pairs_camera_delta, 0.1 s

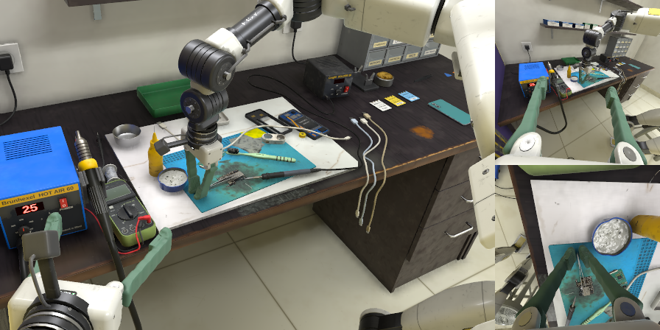R -117 60 1122, -12 76 64, -62 -56 55, 7. L -174 88 600, 4 -42 91, 99 14 3, 124. Camera 1517, 8 -79 -60

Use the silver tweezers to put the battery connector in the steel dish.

R: position x=+10 y=-4 z=+7 grip=+1
